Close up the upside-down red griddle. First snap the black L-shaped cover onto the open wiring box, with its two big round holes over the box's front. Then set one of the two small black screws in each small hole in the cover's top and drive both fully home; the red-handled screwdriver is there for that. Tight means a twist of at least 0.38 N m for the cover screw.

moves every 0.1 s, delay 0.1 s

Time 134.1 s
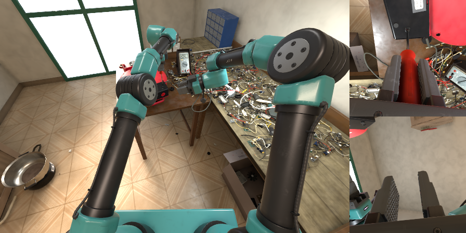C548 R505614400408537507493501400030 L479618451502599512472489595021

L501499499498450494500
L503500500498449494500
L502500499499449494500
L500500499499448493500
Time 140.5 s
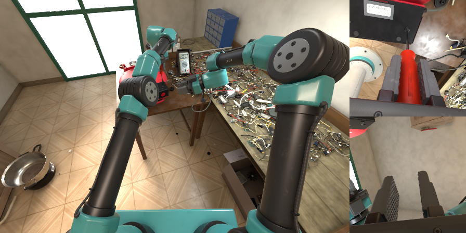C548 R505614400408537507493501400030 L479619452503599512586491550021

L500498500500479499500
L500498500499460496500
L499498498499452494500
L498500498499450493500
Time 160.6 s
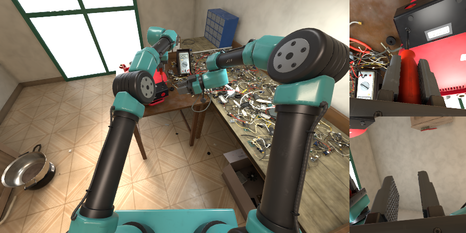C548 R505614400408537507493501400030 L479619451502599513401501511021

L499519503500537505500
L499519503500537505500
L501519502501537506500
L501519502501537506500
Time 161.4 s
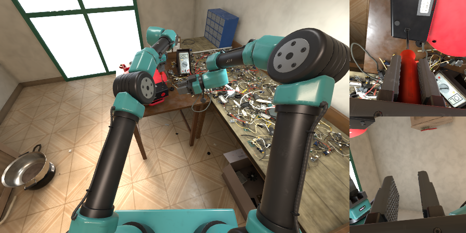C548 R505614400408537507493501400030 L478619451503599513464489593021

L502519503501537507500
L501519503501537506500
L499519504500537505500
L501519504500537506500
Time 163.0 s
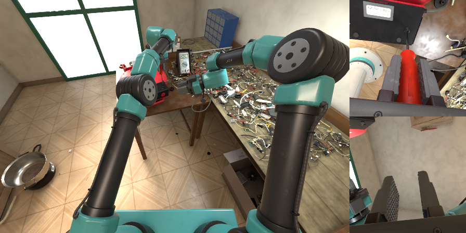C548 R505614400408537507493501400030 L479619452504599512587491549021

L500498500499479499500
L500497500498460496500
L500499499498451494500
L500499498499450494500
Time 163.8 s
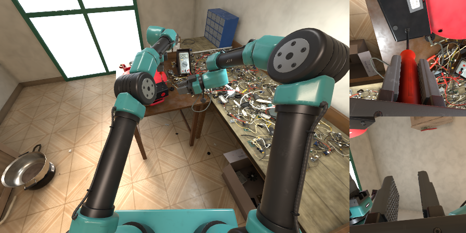C548 R505614400408537507493501400030 L478619451502599512486488598021

L500500499498449493500
L501500500498449494500
L502500499499448494500
L503501499499449494500
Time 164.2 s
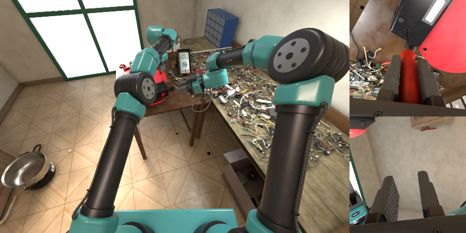C548 R505614400408537507493501400030 L479619451502599512420494560021

L500498500498449493500
L501500500498449493500
L500500499499449493500
L502500500499449494500
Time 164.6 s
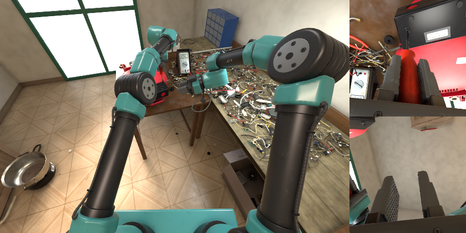C548 R505614400408537507493501400030 L479619451502599512401504487021

L501500501499449493500
L501500501499449493500
L499499502498448493500
L502500502498449494500
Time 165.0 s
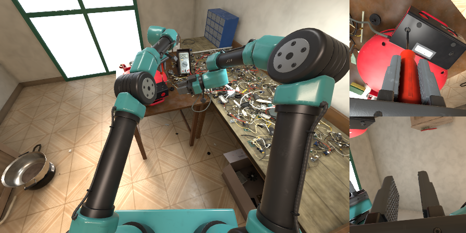C548 R505614400408537507493501400030 L480619451502599512439511421021

L501500500499449494500
L500499501499448493500
L499499502499447493500
L499500502498447493500
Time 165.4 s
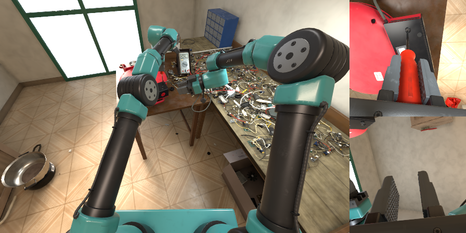C548 R505614400408537507493501400030 L480619452502599512514512402021

L500500500499452494500
L500510501499469496500
L500514502
L500516503
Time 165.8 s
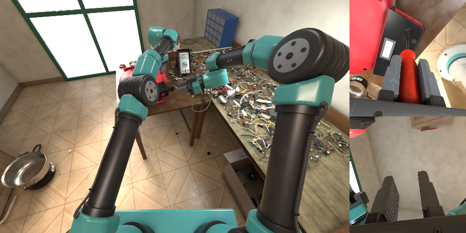C548 R505614400408537507493501400030 L480619452502599512566507426021

L501516503500500501500
hold
hold
L501516503500502501500
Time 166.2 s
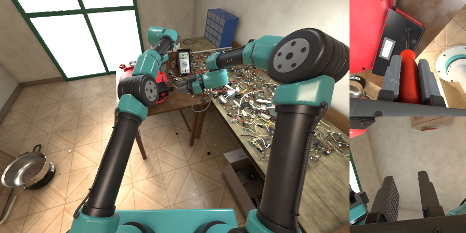C548 R505614400408537507493501400030 L480619452502599512567508426021

L500518503500514502500
L501519503500528504500
L501519503500535505500
L502520502501537506500
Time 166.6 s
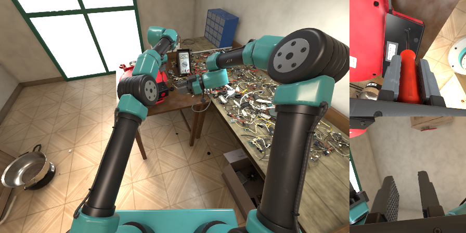C548 R505614400408537507493501400030 L480619452502599512545510411021

L501520502501537505500
L501520503500537505500
L501521503500537505500
L500521502501537505500
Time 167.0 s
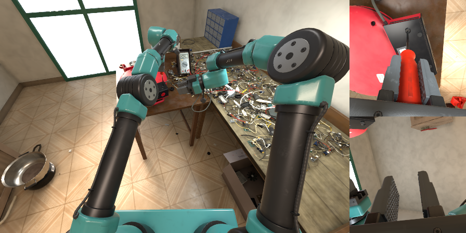C548 R505614400408537507493501400030 L480619452502599512492512401021

L500520501501538505500
L500520503500538505500
L501521503500537506500
L500521502501537505500
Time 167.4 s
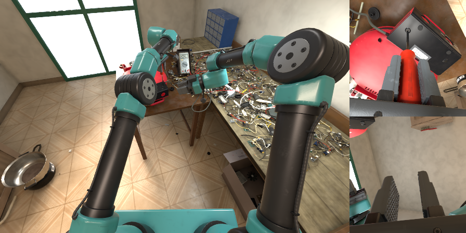C548 R505614400408537507493501400030 L480619451503599512441511420021

L500521501501538505500
L500520503500538505500
L501520503500537506500
L501520503500537506500
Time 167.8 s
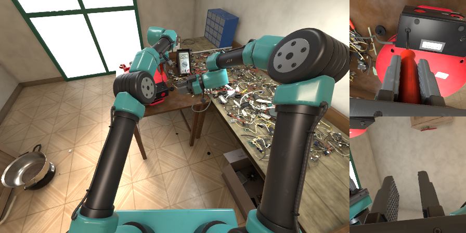C548 R505614400408537507493501400030 L479619451503599512408507462021

L499520503500538505500
L499520503500538505500
L499520502501537505500
L500520502501537506500
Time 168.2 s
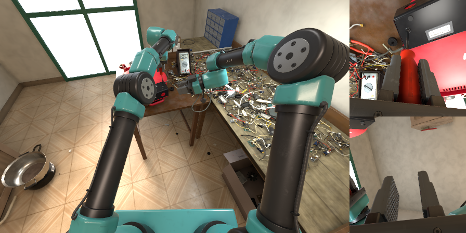C548 R505614400408537507493501400030 L479620451503599512401501515021

L500521502501537506500
L500521503500529505500
L500520502500520504500
L500520502500514503500
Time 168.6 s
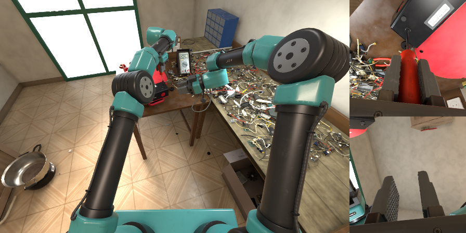C548 R505614400408537507493501400030 L479620451503599513417496556021

L500520503499514503500
L500520503499514503500
L501520502500513504500
L500520503499514503500
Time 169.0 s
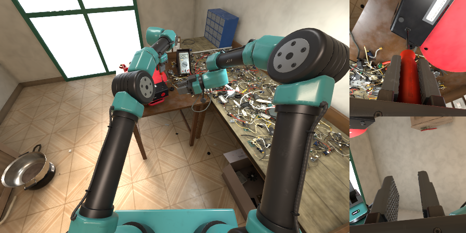C548 R505614400408537507493501400030 L479620451503599513429493570021

L500520503499514503500
L500521502500514503500
L501520502500514504500
L500520503499514503500
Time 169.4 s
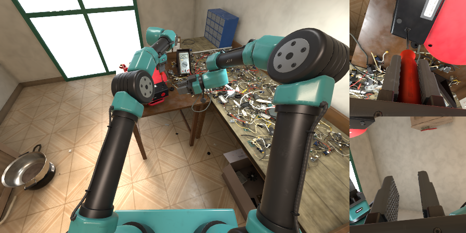C548 R505614400408537507493501400030 L479620451503599513442491581021

L500520503499514503500
L500520503499514503500
L501520502500514504500
L501520502500514504500
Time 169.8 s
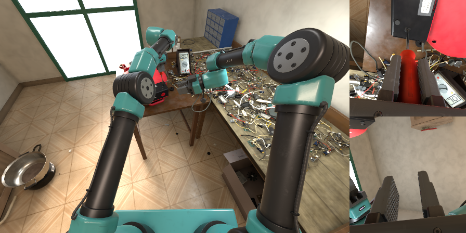C548 R505614400408537507493501400030 L479620452504599513458490590021

L499500502499497499500
hold
hold
hold
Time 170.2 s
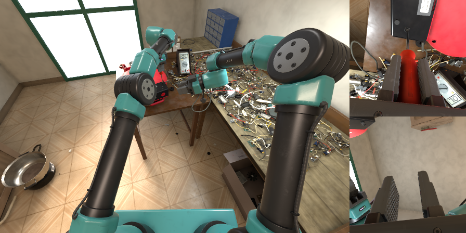C548 R505614400408537507493501400030 L478620452504599512457491590021

hold
L500499499501500500500
L500496498
L502491494502500501500
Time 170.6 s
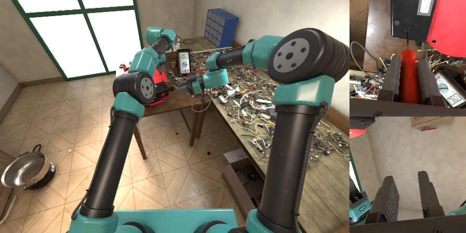C548 R505614400408537507493501400030 L478619451504599513457490590021

L502487489503500501500
L498484481503498498500
L495487477501495495500
L494490475496491491500
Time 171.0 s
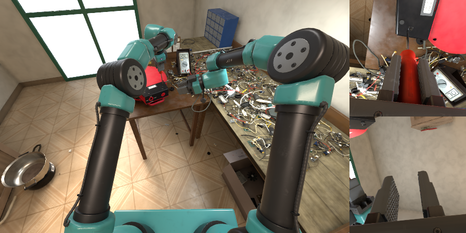C548 R505614400408537507493501400030 L478614445505598517455487588021

L493497474491487487500
R498501501 L491500474488483484500
R495501503 L491501475486481483500
R490503505 L490502475485481482500
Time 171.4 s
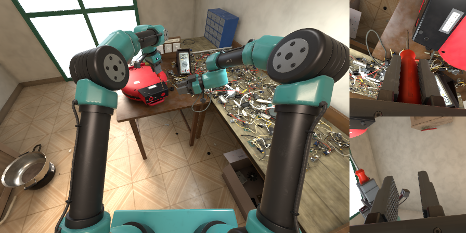C548 R505614401408537507493501400030 L475613434522597507436509576021

R486503507 L490502477484481482500
R483504510 L490503477484481482500
R481505511 L490504477483481482500
R479506511 L489504477483481482500
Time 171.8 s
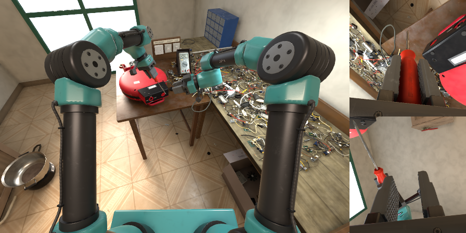C548 R498616404408537507493501400030 L471614423547588495424543549021

R480505511 L490504477484482483500
R482505510 L491504480485484484500
R484504509 L492504484486486486500
R489503507 L494503489490490490500
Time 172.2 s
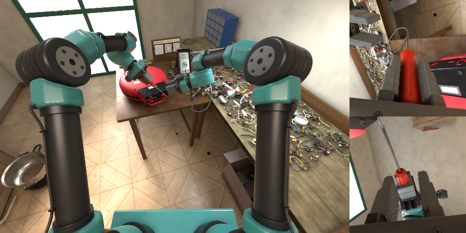C548 R490618409408537507493501400030 L467616414568573492429569516021

R494502503 L496501493495495494500
L498501497497498497500
L499500500
hold
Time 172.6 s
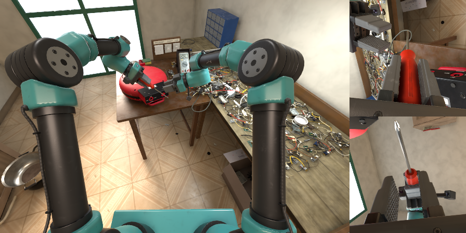C548 R487619410408537507493501400030 L466617411575566492434575505021

hold
R498501500
R494502501
R490504501
R486506500
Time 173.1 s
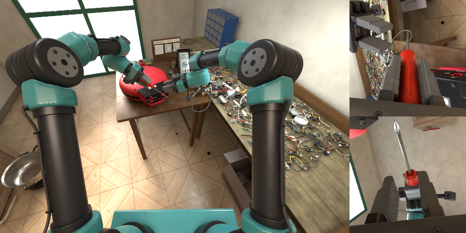C548 R486619410408537507493501400030 L466617411574566492434575505021

R484508500
R484508500
R487506501
R489504501500500500492
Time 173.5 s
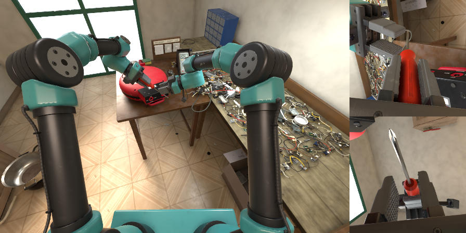C548 R480622410408537507493501400030 L466617411574566492434575505021

R493503501
R496502500
hold
hold
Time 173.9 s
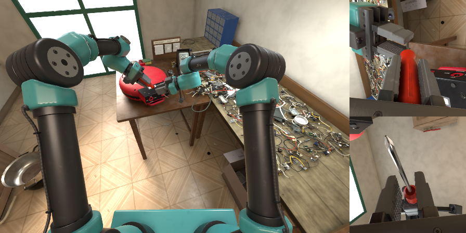C548 R476624411408537507493501400022 L466617411574566492434575505021

R500499500500500500479
hold
R500500500
hold
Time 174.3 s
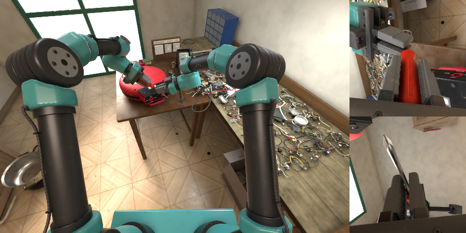C548 R476624411408537507493501400005 L466617411574566491434575505021

hold
hold
L501500499500500500527
L501501499
hold
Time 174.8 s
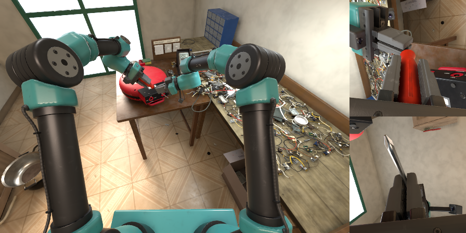C548 R476624411407537507493501400004 L466617411574566491434575505025

hold
L496497500
L491492501
L483484502
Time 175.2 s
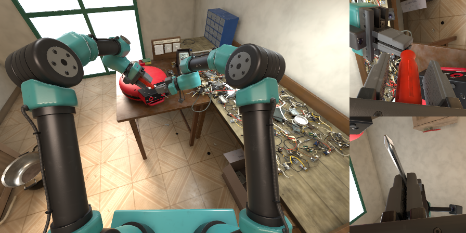C548 R476624411408538507493501400004 L465616411574566491434575505048

L474478502
L465476501501500500500
R499500500 L458477499
R496500501498500498500 L452483494500499500500
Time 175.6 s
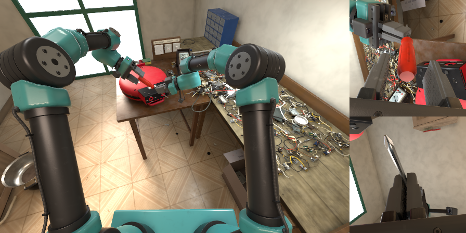C548 R476624411408537507493501400004 L454608412574566492434575506048

R492501501494501495500 L447489489
R485502501489501490500 L444494486501499501500
R478504502485502486500 L442497485
R471505502482504482500 L441498484
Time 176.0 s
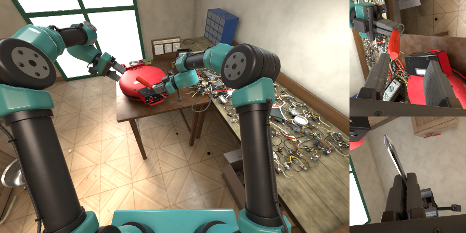C548 R472624411411546504492492401004 L431602408574567493433574505048

R468507503481507479500 L442499485500499500500
R467508503483511477500 L447498486
R466510503486514476500 L455499487
R465511503489517477500 L469499491
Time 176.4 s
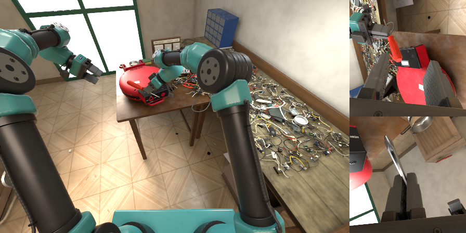C548 R459627412429570496476470408004 L406601401574567495433574505048

R463512503493520477500 L480499495
R464514504498522479500 L492500498
R462515505503524482500
R461517506507526486500
